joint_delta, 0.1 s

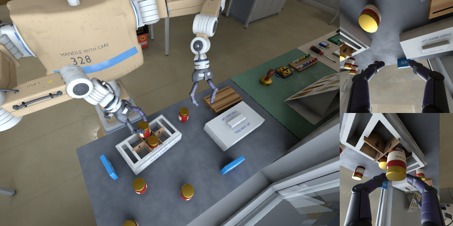R joints 91 9 -89 105 -63 -22 35, 398 49 154, 32 47 -82, -83 56 0, 40, tips 0 -29 146, 0 27 146. L joints 116 68 -115 127 -56 -18 40, 437 332 177, 55 -15 -82, 27 96 0, 55, tips 0 36 146, 0 -35 146. Torso joints 517. Base. Camera 750 -44 741, -49 31 -82, 51 86 2

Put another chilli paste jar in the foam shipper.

R478501487493519481479485t500512497i500482495 L500500500500500500500501t500500500i500500500 B500500500
